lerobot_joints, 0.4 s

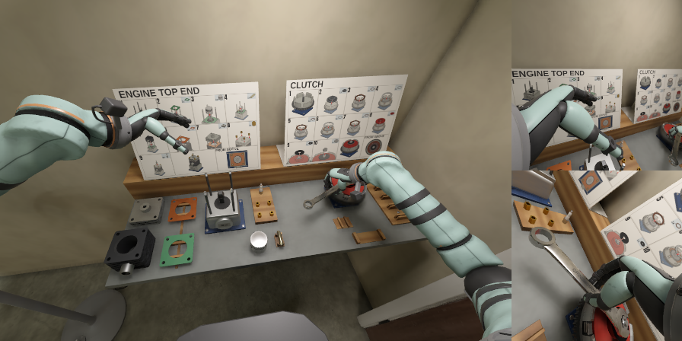R joints 17 50 -9 104 75 -80 19, 483 -337 929, 2 -5 -100, 91 42 0, 15, tips 13 24 104, 20 52 105, 5 52 105. L joints 58 65 -36 123 80 -61 108, 479 87 1195, 6 -78 -62, -100 -4 -4, 81, tips 13 10 103, 18 -89 104, 3 -89 105. Torso joints 315. Base. Camera 105 -13 1447, 69 -11 -71, -14 -99 1
{"right_j1.pos": 17.3, "right_j2.pos": 49.9, "right_j3.pos": -8.7, "right_j4.pos": 103.7, "right_j5.pos": 75.4, "right_j6.pos": -80.4, "right_j7.pos": 19.1, "right_grip.pos": 19, "right_thumb_x.pos": 13.1, "right_thumb_y.pos": 24.1, "right_thumb_z.pos": 104.4, "right_index_x.pos": 19.9, "right_index_y.pos": 51.8, "right_index_z.pos": 104.7, "right_middle_x.pos": 5.4, "right_middle_y.pos": 51.7, "right_middle_z.pos": 105.1, "left_j1.pos": 57.6, "left_j2.pos": 64.7, "left_j3.pos": -35.6, "left_j4.pos": 123.4, "left_j5.pos": 80.2, "left_j6.pos": -60.9, "left_j7.pos": 108.0, "left_grip.pos": 100, "left_thumb_x.pos": 12.7, "left_thumb_y.pos": 10.3, "left_thumb_z.pos": 103.3, "left_index_x.pos": 17.8, "left_index_y.pos": -89.0, "left_index_z.pos": 104.3, "left_middle_x.pos": 3.4, "left_middle_y.pos": -89.5, "left_middle_z.pos": 105.3, "t1.pos": 315.3, "forward.pos": 0.0, "left.pos": 0.0, "turn_left.pos": 0.0}

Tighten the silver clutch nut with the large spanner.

{"right_j1.pos": 19.7, "right_j2.pos": 47.0, "right_j3.pos": -10.1, "right_j4.pos": 103.4, "right_j5.pos": 67.8, "right_j6.pos": -83.1, "right_j7.pos": 30.5, "right_grip.pos": 1, "right_thumb_x.pos": 13.6, "right_thumb_y.pos": 40.3, "right_thumb_z.pos": 99.4, "right_index_x.pos": 18.8, "right_index_y.pos": 44.9, "right_index_z.pos": 102.4, "right_middle_x.pos": 4.9, "right_middle_y.pos": 44.9, "right_middle_z.pos": 102.3, "left_j1.pos": 57.6, "left_j2.pos": 64.7, "left_j3.pos": -35.6, "left_j4.pos": 123.3, "left_j5.pos": 80.2, "left_j6.pos": -60.9, "left_j7.pos": 107.9, "left_grip.pos": 100, "left_thumb_x.pos": 12.7, "left_thumb_y.pos": 10.2, "left_thumb_z.pos": 103.3, "left_index_x.pos": 17.8, "left_index_y.pos": -89.0, "left_index_z.pos": 104.3, "left_middle_x.pos": 3.4, "left_middle_y.pos": -89.4, "left_middle_z.pos": 105.3, "t1.pos": 315.3, "forward.pos": 0.1, "left.pos": 0.0, "turn_left.pos": 0.0}
